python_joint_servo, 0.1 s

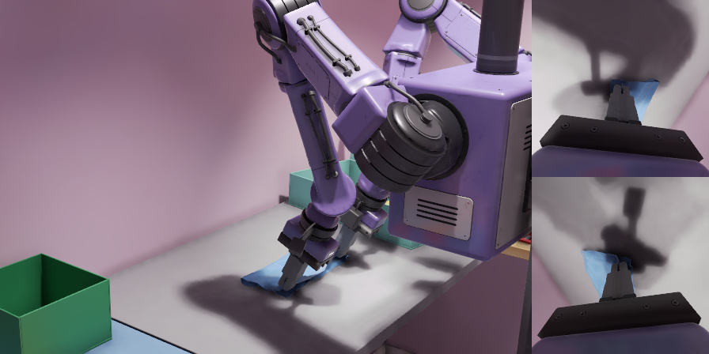R joints 126 6 27 133 -125 -44 60, 391 -111 29, 41 4 -91, -91 -7 -41, 2. L joints 129 -7 32 130 -112 -45 72, 376 85 27, 41 4 -91, 91 8 42, 2. Torso joints 757. Base. Camera -424 1126 625, 61 -74 -29, -77 -64 2
right.servo_j([2.207, 0.100, 0.473, 2.313, -2.174, -0.762, 1.048])
right.gripper.move(0.002)
left.servo_j([2.243, -0.129, 0.553, 2.273, -1.947, -0.780, 1.256])
left.gripper.move(0.002)
torso.move(0.757)
base.move(0.000, 0.000, 0.000)

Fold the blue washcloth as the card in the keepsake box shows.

right.servo_j([2.202, 0.106, 0.474, 2.318, -2.187, -0.778, 1.064])
right.gripper.move(0.016)
left.servo_j([2.243, -0.131, 0.555, 2.272, -1.939, -0.783, 1.261])
left.gripper.move(0.016)
